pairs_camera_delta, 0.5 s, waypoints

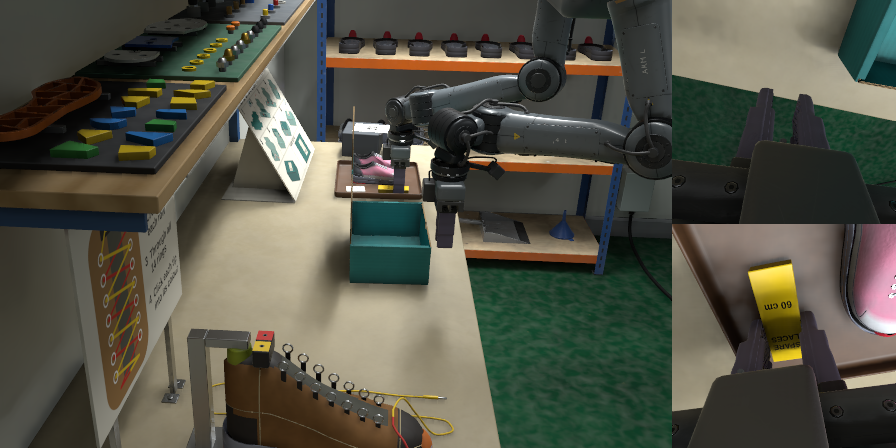R 165 -97 1967, -1 91 41, 9 -41 91, 28. L 202 26 1398, -1 91 41, 3 -41 91, 19. Base. Camera 739, 1 -91 -41

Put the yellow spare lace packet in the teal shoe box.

R: position x=+1 y=-63 z=-34 rotation rx=-0.1 ry=+0.0 rz=+0.1 grip=-28 | L: position x=+0 y=+0 z=+0 | base forward=+0 left=+0 turn_left=+0.0
